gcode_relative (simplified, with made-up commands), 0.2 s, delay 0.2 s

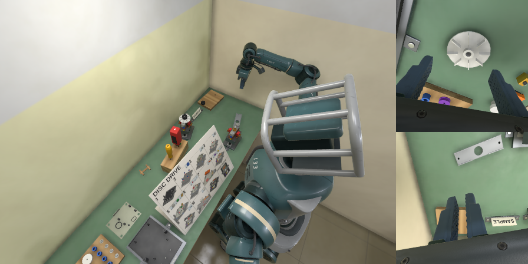R 449 -400 252, 0 0 -100, -29 96 0, 11. L 223 618 59, 25 11 -96, -42 91 0, 76. Base. Camera 66 405 958, 40 -44 -80, -75 -66 -1

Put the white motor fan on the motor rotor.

T2 G91 G1 X0.2 Y0.2 Z-0.9
